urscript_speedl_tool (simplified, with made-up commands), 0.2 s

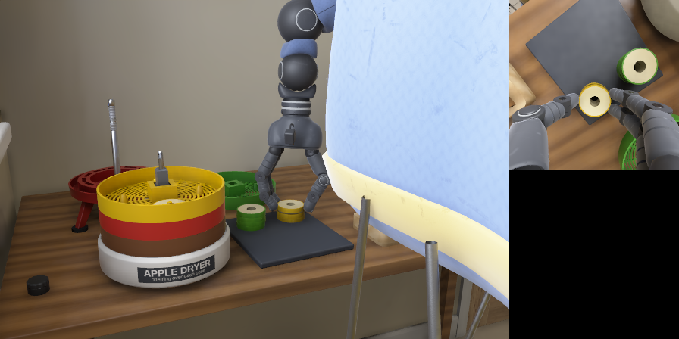R 75 351 953, -4 99 -12, -96 -1 27, 50, tips 0 -37 176, 15 35 178, -15 36 178. Base. Camera 400, 0 28 96, 100 0 0

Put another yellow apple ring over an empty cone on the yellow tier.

speedl(in_tool([0.029, 0.016, -0.124, 0.01, -0.01, -0.15]), a=5)
rq_move(196)
set_thumb([0.000, 0.005, 0.000])
set_index([0.000, 0.000, 0.000])
set_middle([0.000, -0.005, 0.000])
set_base([0.000, 0.000, 0.00])
